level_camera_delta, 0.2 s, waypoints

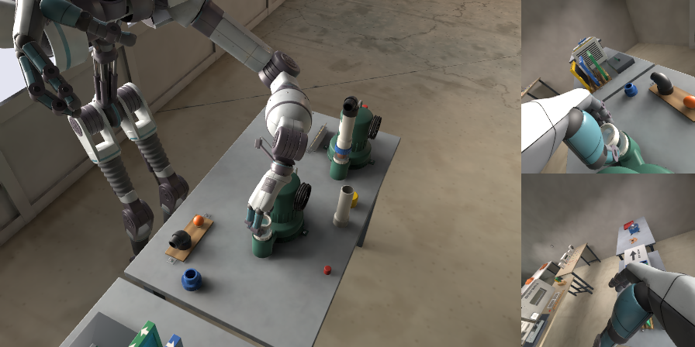R -241 340 573, 82 51 -25, -43 28 -86, 119, tips 21 -14 152, 30 130 154, 6 130 155. L 18 981 803, 1 100 -1, 48 0 88, 41, tips 23 -27 153, 34 -87 155, 9 -89 155. Base. Camera 1125, 1 70 72, 100 -1 0

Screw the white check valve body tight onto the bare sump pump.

R500500500500500500500 L501499500501548501485t499472492i498513497m500515495 B500500500
